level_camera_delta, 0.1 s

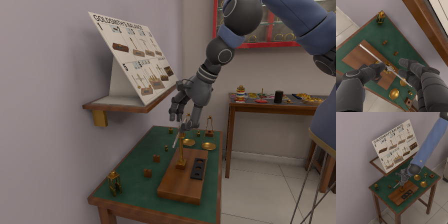R 32 243 583, -42 87 25, -31 -39 87, 33, tips 0 -28 176, 15 27 178, -15 28 178. Base. Camera 462, -1 33 94, 100 4 0

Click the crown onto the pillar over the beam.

R504491497500500500499t500500500i500499500m500500500 B500500500
